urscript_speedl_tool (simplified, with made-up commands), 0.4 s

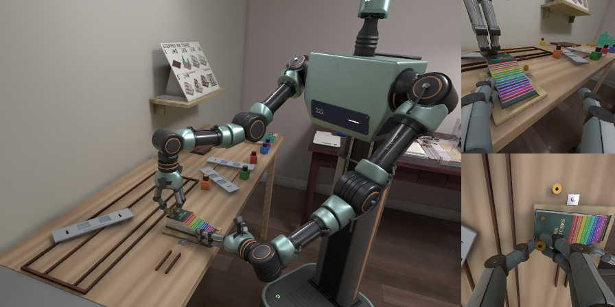R -168 544 805, 0 100 0, 97 0 -26, 5, tips 0 -11 145, 12 11 146, -12 12 146. L -1 583 776, -50 21 84, 86 0 51, 126, tips 0 75 145, 12 -74 147, -12 -74 146. Base. Camera 615, 2 39 92, 100 -5 0

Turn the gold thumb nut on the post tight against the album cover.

right: speedl(in_tool([0.005, 0.002, 0.001, 0.00, 0.00, 2.08]), a=5)
right: rq_move(255)
right: set_thumb([0.000, 0.000, 0.000])
right: set_index([0.000, 0.000, 0.000])
right: set_middle([0.000, 0.000, 0.000])
left: speedl(in_tool([0.000, 0.000, 0.000, 0.00, 0.00, 0.00]), a=5)
left: rq_move(0)
left: set_thumb([0.000, 0.000, 0.000])
left: set_index([0.000, 0.000, 0.000])
left: set_middle([0.000, 0.000, 0.000])
set_base([0.000, 0.000, 0.000])
